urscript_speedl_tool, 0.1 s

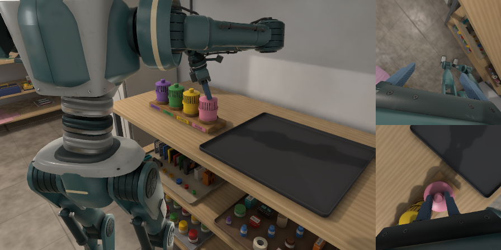R 76 357 977, 30 95 4, 12 0 -99, 30. L -510 244 976, 0 100 0, 99 0 -17, 110. Base. Camera 502, -1 45 89, 100 2 0

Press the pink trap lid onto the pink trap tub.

speedl(in_tool([0.000, 0.000, 0.000, 0.00, 0.00, 0.00]), a=5) # right
rq_move(184) # right
speedl(in_tool([0.000, 0.000, 0.000, 0.00, 0.00, 0.00]), a=5) # left
rq_move(0) # left
set_base([0.000, 0.000, 0.00])
